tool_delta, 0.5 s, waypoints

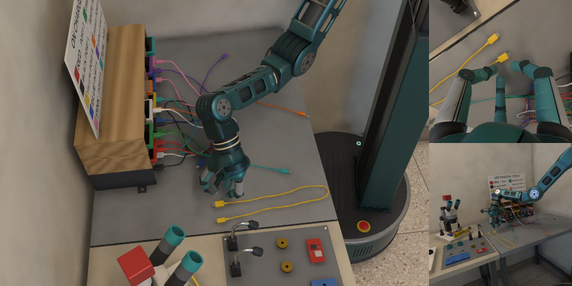R -35 998 644, -12 99 -2, -59 -6 81, 23, tips 0 -15 153, 26 15 153, -13 7 153. Base. Camera 1058, -5 78 62, 100 6 0

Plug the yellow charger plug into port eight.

R501494540501499498501t500500499i500500500m500500500 B500500500
